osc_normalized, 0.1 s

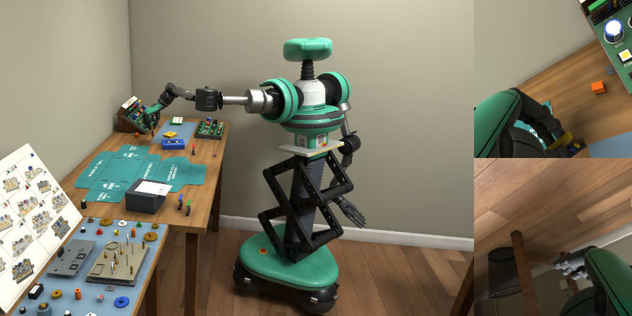R -200 -287 452, -95 32 -1, -20 -63 -75, 96, tips 15 -12 123, 21 106 124, 4 106 125, -13 107 122, -28 104 102. L 593 517 891, -1 0 -100, -52 -85 0, 4, tips 15 -36 124, 23 -56 125, 6 -55 125, -10 -42 57, -22 -42 51. Base. Camera -1007 1406 1546, 67 -62 -41, -66 -75 7

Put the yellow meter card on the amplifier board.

[0.000, 0.000, 0.000, 0.000, 0.000, 0.000, -1.00, 0.000, 0.000, 0.000, 0.000, 0.000, 0.000, 0.000, 0.000, 0.000, 0.000, 0.000, 0.000, 0.000, 0.000, 0.000, 0.010, -0.062, 0.018, 0.000, 0.000, -0.014, 1.00, 0.000, 0.000, 0.000, 0.000, 0.000, 0.000, 0.000, 0.000, 0.000, 0.000, 0.000, 0.000, 0.000, 0.000, 0.000, 0.000, 0.000, 0.000]
